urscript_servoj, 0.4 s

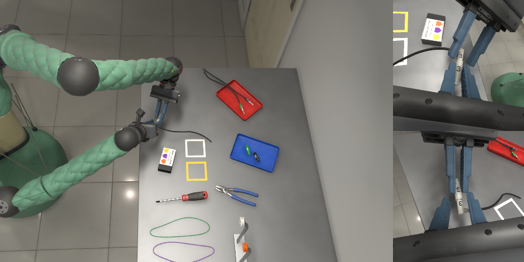R joints 63 -16 -66 76 -100 62 -58, 606 564 88, -25 78 -57, 77 52 37, 30. L joints 120 5 120 113 87 98 -163, 591 594 89, 44 -63 -64, -82 -57 0, 12. Torso joints 579. Camera 1290 106 1505, -34 35 -87, 62 78 7
servoj([1.0924, -0.2731, -1.1495, 1.3340, -1.7396, 1.0764, -1.0051]) # right
rq_move(185) # right
servoj([2.1019, 0.0914, 2.0895, 1.9750, 1.5131, 1.7178, -2.8473]) # left
rq_move(227) # left
set_torso([0.579])

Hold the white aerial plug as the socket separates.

servoj([1.0927, -0.2691, -1.1492, 1.3382, -1.7410, 1.0761, -1.0011]) # right
rq_move(255) # right
rq_move(255) # left
